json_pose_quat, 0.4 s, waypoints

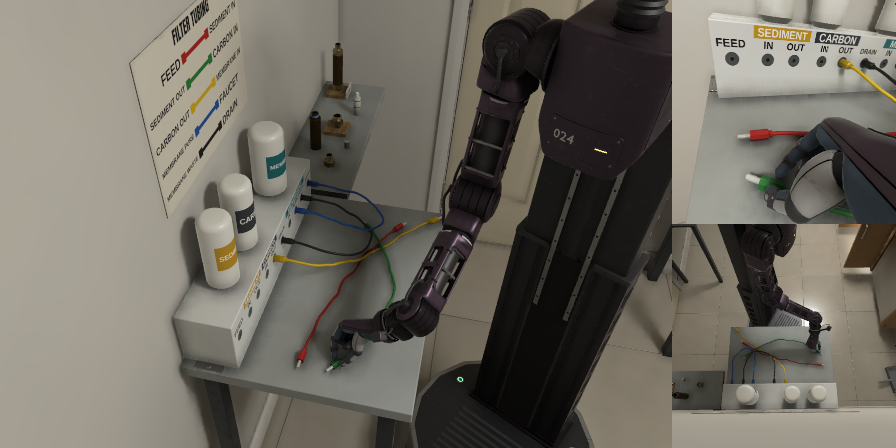R 433 -239 841, 53 -8 -84, -15 -99 0, 4, tips 13 27 103, 13 51 104, 6 36 62, -8 34 55, -18 33 50. Base. Camera 984 239 1851, -56 -49 -67, -66 75 0
{"arm": {"position": [0.433, -0.239, 0.841], "rotation": [0.022, 0.957, -0.072, 0.280], "gripper": 0.004, "thumb": [0.013, 0.027, 0.103], "index": [0.013, 0.051, 0.104], "middle": [0.006, 0.036, 0.062], "ring": [-0.008, 0.034, 0.055], "little": [-0.018, 0.033, 0.050]}, "base": [0.000, 0.000, 0.000]}

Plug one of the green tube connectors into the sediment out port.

{"arm": {"position": [0.433, -0.238, 0.831], "rotation": [0.020, 0.957, -0.069, 0.281], "gripper": 0.012, "thumb": [0.013, 0.022, 0.104], "index": [0.012, 0.057, 0.105]}}
